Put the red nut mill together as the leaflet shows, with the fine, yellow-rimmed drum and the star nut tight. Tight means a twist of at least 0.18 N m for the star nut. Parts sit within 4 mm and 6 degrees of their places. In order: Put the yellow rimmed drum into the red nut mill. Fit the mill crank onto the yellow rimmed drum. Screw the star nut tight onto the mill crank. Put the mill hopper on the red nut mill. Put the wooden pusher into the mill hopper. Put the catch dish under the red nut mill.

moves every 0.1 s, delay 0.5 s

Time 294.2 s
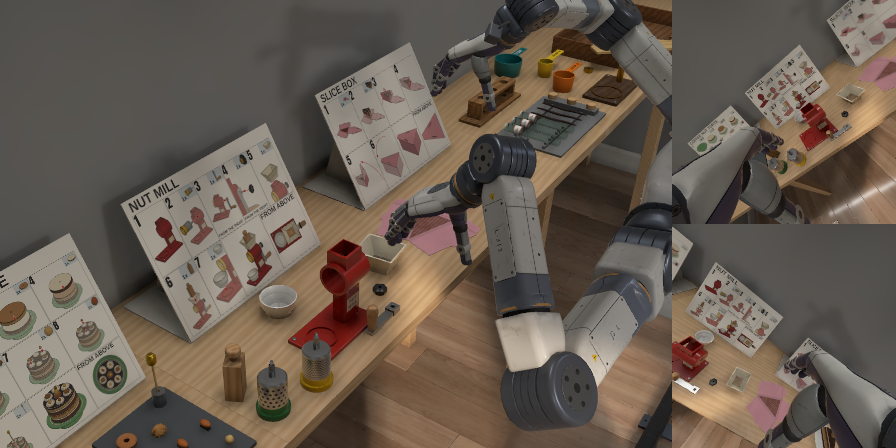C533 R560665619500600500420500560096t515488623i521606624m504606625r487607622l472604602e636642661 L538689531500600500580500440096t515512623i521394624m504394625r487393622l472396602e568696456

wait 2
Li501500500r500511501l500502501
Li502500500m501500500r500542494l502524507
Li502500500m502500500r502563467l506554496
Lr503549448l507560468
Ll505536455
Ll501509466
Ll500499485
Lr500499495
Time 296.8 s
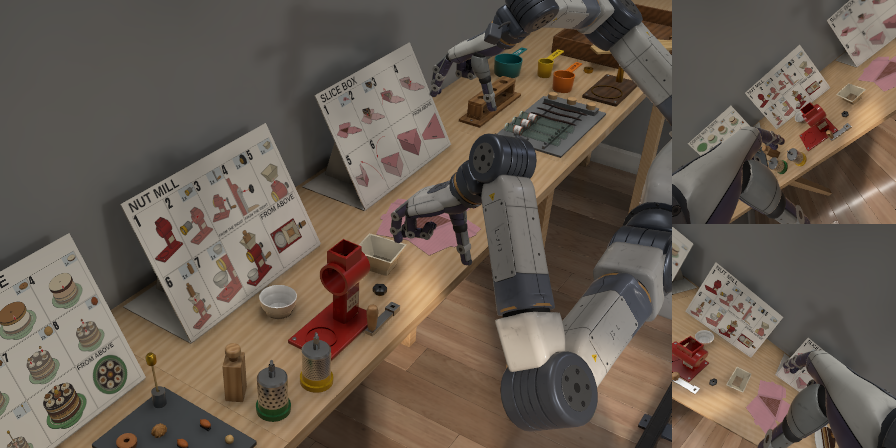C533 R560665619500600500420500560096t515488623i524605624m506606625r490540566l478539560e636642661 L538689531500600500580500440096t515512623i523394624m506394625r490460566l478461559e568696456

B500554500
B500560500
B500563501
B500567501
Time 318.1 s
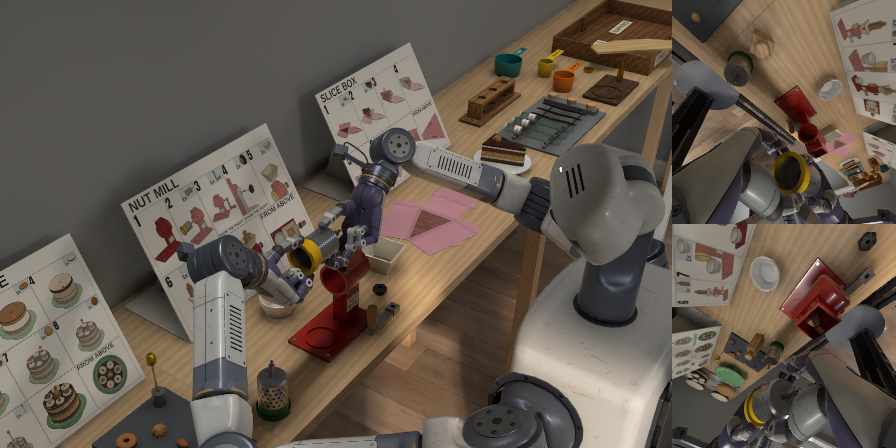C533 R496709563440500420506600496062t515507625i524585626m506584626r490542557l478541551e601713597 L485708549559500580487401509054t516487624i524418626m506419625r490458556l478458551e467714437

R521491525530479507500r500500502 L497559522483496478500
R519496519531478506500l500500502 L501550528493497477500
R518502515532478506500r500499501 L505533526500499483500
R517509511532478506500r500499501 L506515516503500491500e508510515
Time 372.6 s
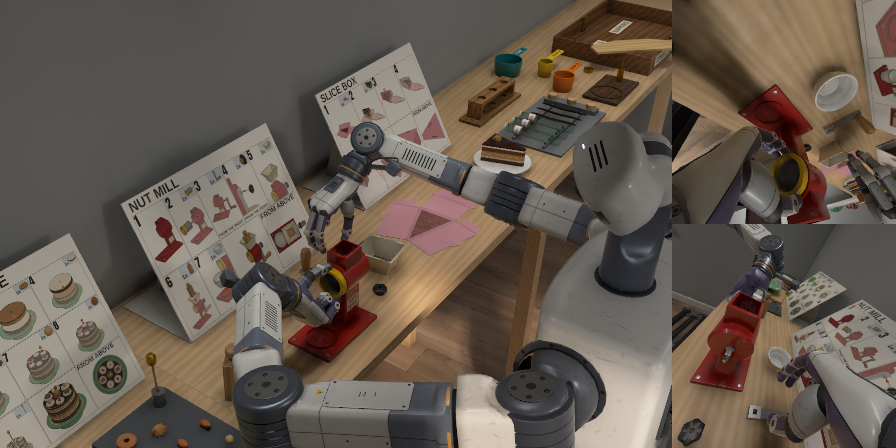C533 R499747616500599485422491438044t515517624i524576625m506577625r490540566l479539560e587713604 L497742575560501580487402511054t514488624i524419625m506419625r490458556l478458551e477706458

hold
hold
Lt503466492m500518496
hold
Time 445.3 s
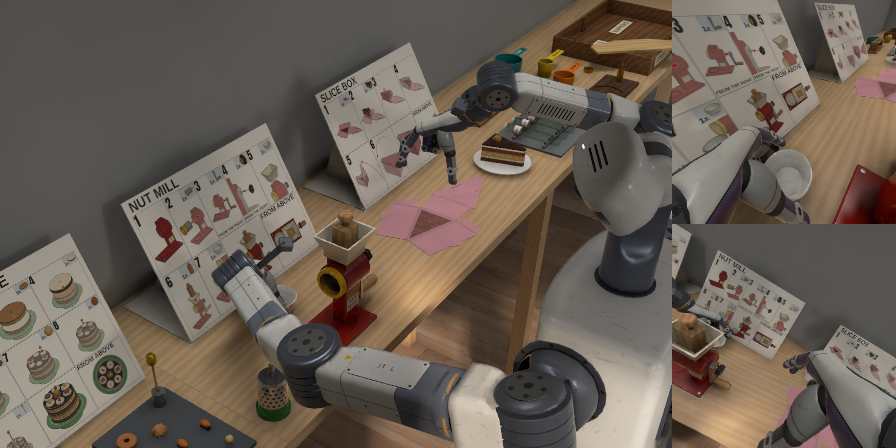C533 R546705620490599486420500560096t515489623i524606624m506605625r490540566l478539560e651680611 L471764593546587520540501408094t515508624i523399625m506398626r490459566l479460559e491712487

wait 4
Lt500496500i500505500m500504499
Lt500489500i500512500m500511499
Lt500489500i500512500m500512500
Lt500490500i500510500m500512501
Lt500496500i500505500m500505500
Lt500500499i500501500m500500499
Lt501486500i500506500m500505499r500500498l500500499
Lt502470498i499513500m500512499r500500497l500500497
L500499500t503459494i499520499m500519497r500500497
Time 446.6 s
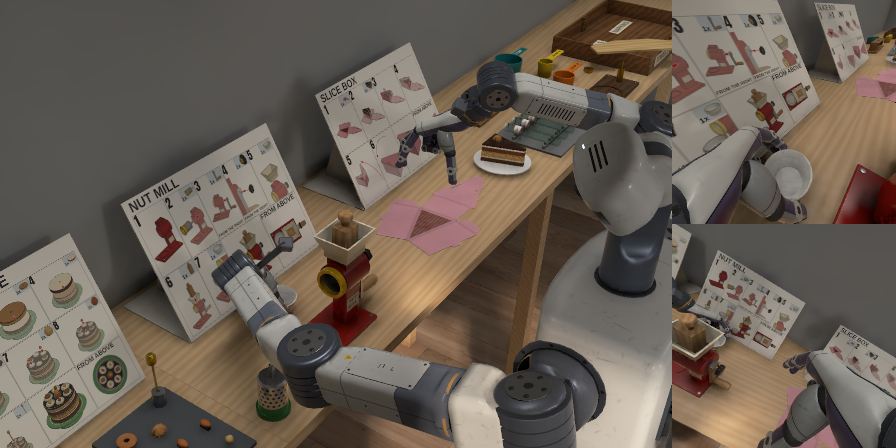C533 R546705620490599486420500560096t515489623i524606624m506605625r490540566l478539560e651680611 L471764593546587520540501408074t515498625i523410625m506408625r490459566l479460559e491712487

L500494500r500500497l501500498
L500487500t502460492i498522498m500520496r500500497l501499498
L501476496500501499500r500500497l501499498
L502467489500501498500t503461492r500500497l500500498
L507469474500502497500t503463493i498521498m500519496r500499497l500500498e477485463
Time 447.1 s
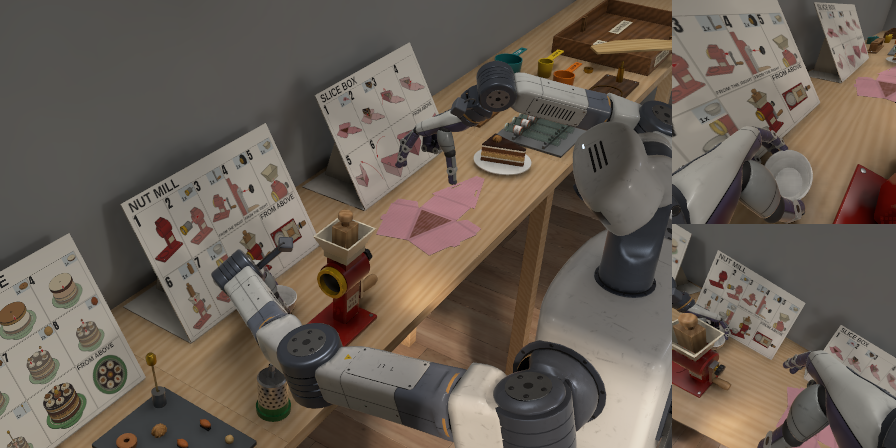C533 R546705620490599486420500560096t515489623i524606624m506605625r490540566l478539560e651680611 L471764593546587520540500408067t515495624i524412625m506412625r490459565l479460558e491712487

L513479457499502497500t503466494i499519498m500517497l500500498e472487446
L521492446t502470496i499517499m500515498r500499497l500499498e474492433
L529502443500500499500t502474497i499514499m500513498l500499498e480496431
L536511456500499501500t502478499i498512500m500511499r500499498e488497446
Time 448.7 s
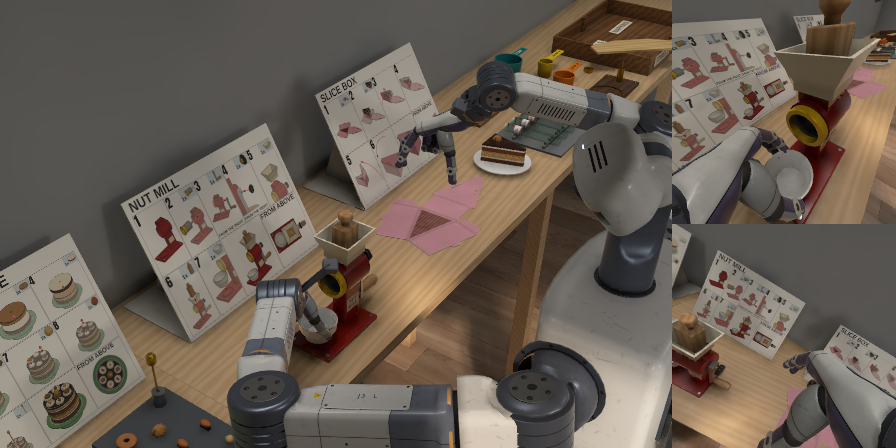C533 R546705620490599486420500560096t515489623i524606624m506605625r490540566l478539560e651680611 L491757567546586520540500408066t515494625i524413626m506414625r490457556l478458551e476704453

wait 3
Li499516499
Lm500513498
hold
Lt502471497
hold
hold
Lt502470496m500514498
Lt502468496
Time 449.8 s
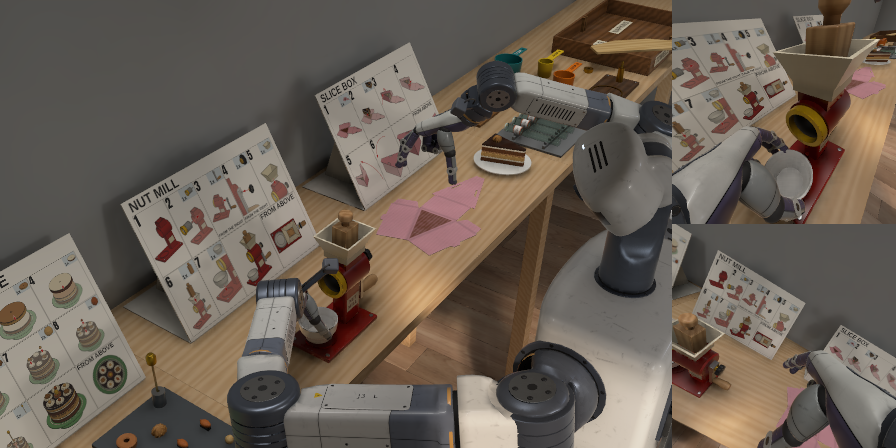C533 R546705620490599486420500560096t515489623i524606624m506605625r490540566l478539560e651680611 L491757567546586520540500408066t515494625i524413626m506413625r490457556l478458551e476704453

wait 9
L502502503
L503504506
L504508507
L503510505
L501509502
L500506501
hold
L500501500
hold
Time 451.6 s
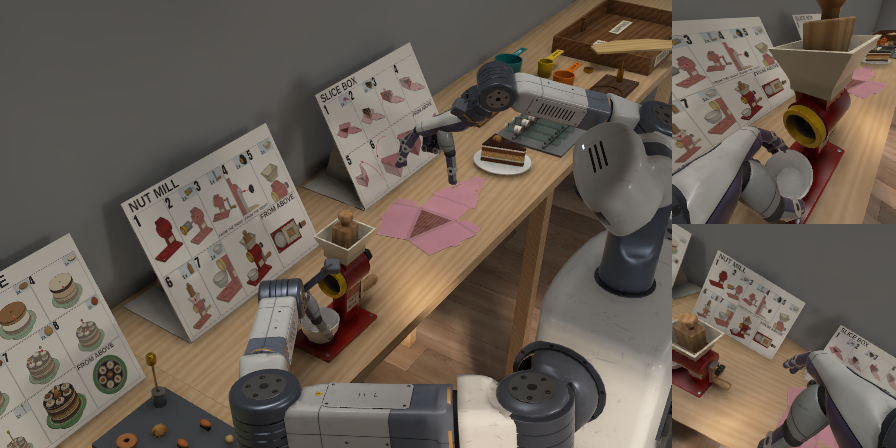C533 R546705620490599486420500560096t515489623i524606624m506605625r490540566l478539560e651680611 L492759569546587520540500408066t515494625i524413626m506413625r490457556l478458551e476705455

hold
hold
hold
hold
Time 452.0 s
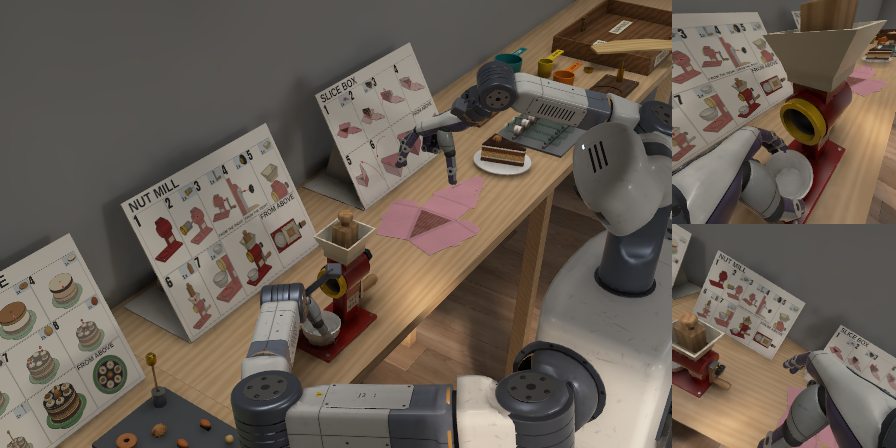C533 R546705619490599486420500560096t515489623i524606624m506605625r490540566l478539560e651680611 L493761570546586520540500408066t515494625i524413626m506413625r490457556l478458551e477706456

hold
Lt501478498i498512499m500510498
Lt500494500i500503500m500503500
Lt500501500i500499500m500499500
L499499499t500503500i500497500m500497500
L496492498t500504500i500495500m500494500
L491482495t500514499i500485500m500484500r500501502l500501501
L483467490t500511500i500488500m500487500r500502506l501502505
L478456483m500493499r500502504l501503505e495478482
L476449474m500499500r500502506l501502505
L478450468499500501500r500501505l500501504
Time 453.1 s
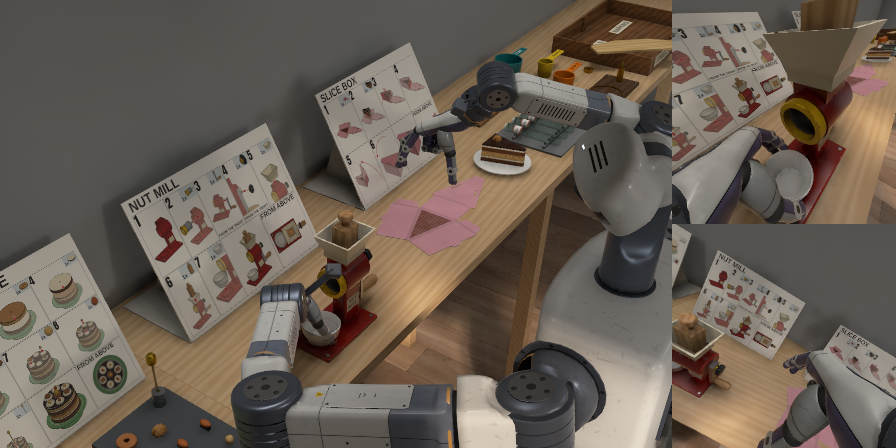C533 R546705620490599486420500560096t515489623i524606624m506605625r490540566l478539560e651680611 L493762570546587520540500408071t515497624i524411625m506412625r490457556l478458551e477706456

L484462472l500500503
L491476481
L496489490r500500501
Ll500500501
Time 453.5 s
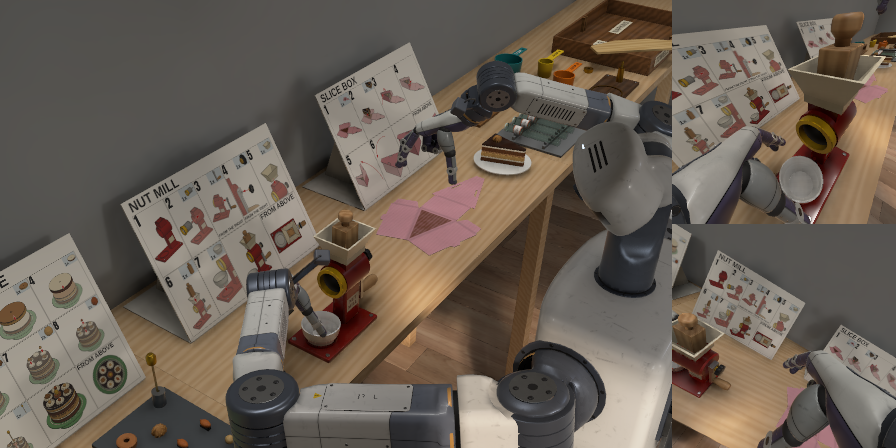C533 R546705620490599486420500560096t515489623i524606624m506605625r490540566l478539560e651680611 L486750566546586520540500408096t515509624i524397625m506397625r490459560l479460555e475701451

L499499500
hold
L500500500
hold
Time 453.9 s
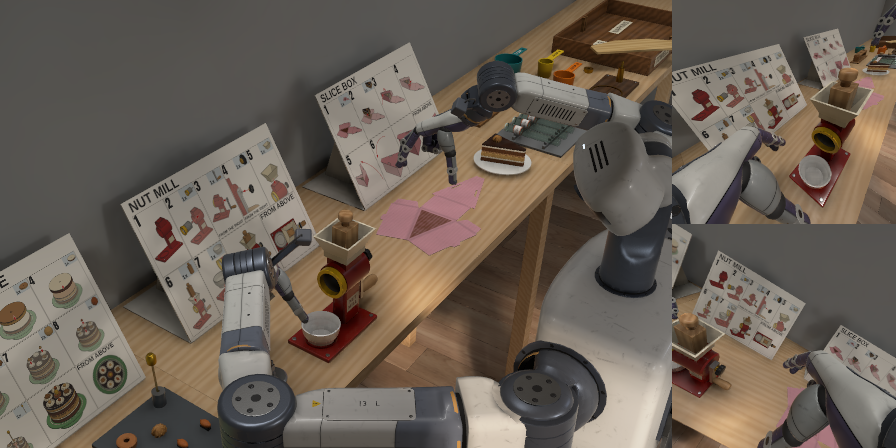C533 R546705619490599486420500560096t515489623i524606624m506605625r490540566l478539560e651680611 L479734555545587520540500409096t515509624i524397625m506397626r490460565l478461559e474694441

hold
hold
hold
hold
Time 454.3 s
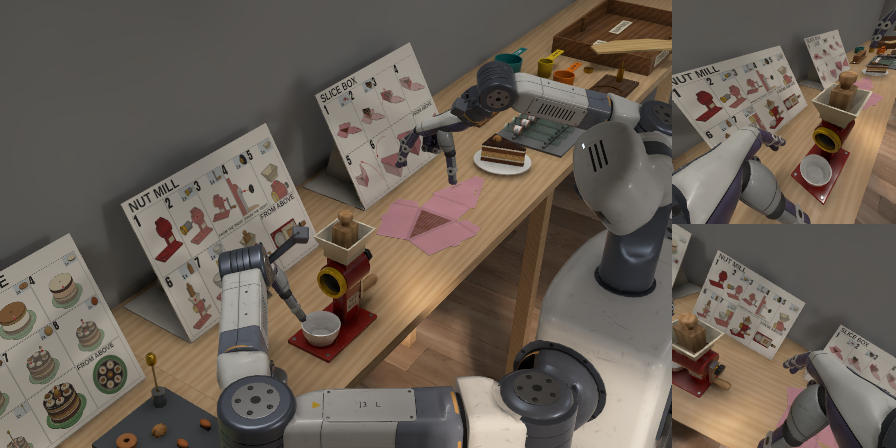C533 R546705620490599486420500560096t515489623i524606624m506605625r490540566l478539560e651680611 L479733554545587519540500408096t515509624i524397625m506397626r490460566l478461560e474694440

hold
hold
hold
hold
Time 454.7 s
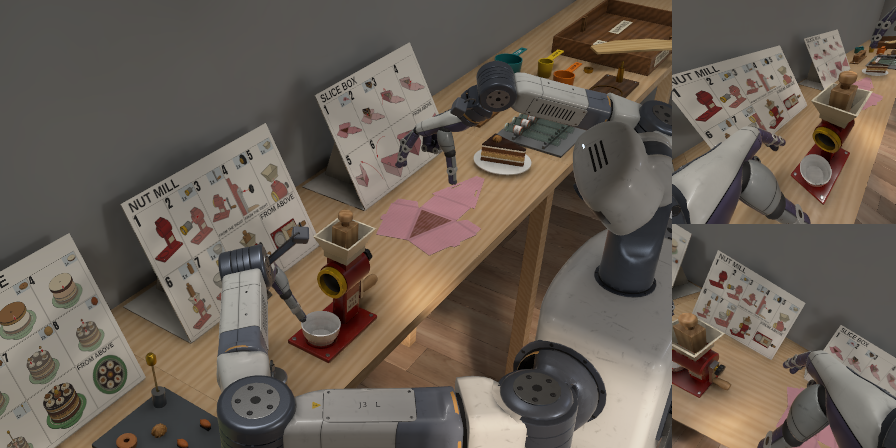C533 R546705620490599486420500560096t515489623i524606624m506605625r490540566l478539560e651680611 L479733554545587519540500408096t515509624i524397625m506397626r490460566l478461560e474694440

hold
hold
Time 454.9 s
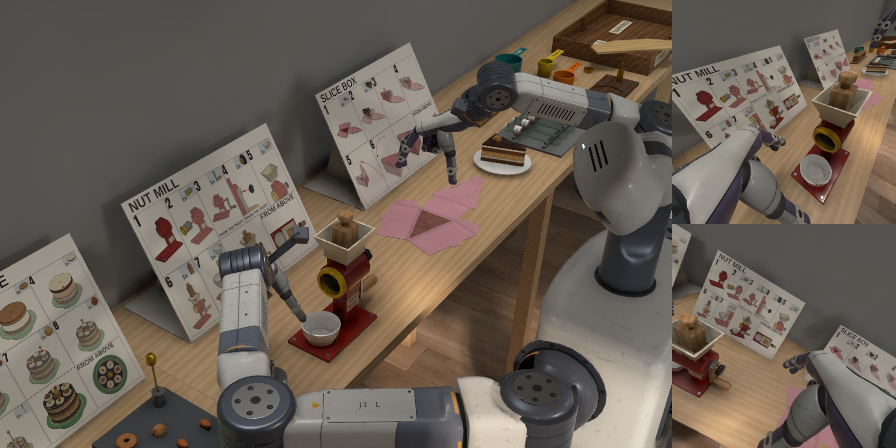C533 R546705620490599486420500560096t515489623i524606624m506605625r490540566l478539560e651680611 L479733554545587519540500408096t515509624i524397625m506397626r490460566l478461560e474694440

hold
hold
hold
hold
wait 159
done
